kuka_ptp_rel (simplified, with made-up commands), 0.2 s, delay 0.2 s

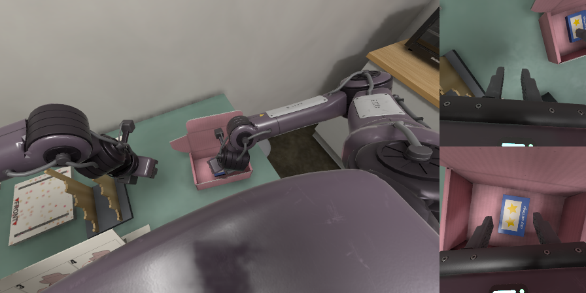R joints 60 53 -97 126 -59 -54 147, 372 -155 893, 41 1 -91, 3 -100 1, 64. L joints 91 40 -97 127 -74 -15 141, 389 76 1016, 21 -15 -97, -57 -82 0, 26. Torso joints 820. Base. Head -26 60. Camera 115 -30 1514, 45 -22 -87, -43 -90 0

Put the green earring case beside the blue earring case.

R: PTP_REL {A1 3.15, A2 3.30, A3 -1.16, A4 3.19, A5 1.56, A6 3.75, A7 -7.07}
L: PTP_REL {A1 -0.06, A2 -0.01, A3 -0.05, A4 -0.06, A5 0.06, A6 -0.08, A7 -0.06}
